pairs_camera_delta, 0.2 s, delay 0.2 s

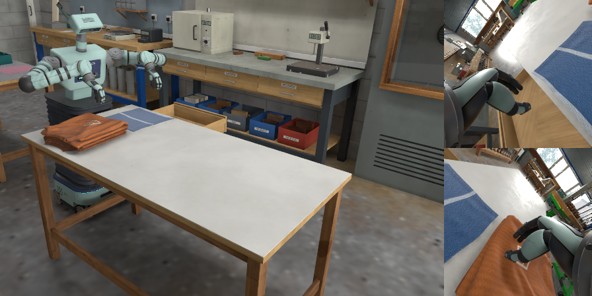R -665 -256 2086, 2 93 36, 78 21 -59, 30, tips 13 18 105, 18 61 105, 3 60 105. L -412 -375 2375, 2 93 36, -78 -21 60, 30, tips 13 -18 104, 18 -61 106, 4 -60 105. Base. Camera 1575, 3 -92 -40

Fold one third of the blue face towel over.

R: position x=-2 y=+4 z=+56 rotation rx=+0.6 ry=-0.2 rz=+0.5 grip=-1 thumb thumb_x=+0 thumb_y=+0 thumb_z=+0 index index_x=+0 index_y=+0 index_z=+0 middle middle_x=+0 middle_y=+0 middle_z=+0 | L: position x=-41 y=+23 z=+10 rotation rx=+0.4 ry=-0.2 rz=+0.5 grip=-1 thumb thumb_x=+0 thumb_y=+0 thumb_z=+0 index index_x=+0 index_y=+1 index_z=+0 middle middle_x=+0 middle_y=+0 middle_z=+0 | base forward=+0 left=+0 turn_left=+0.0
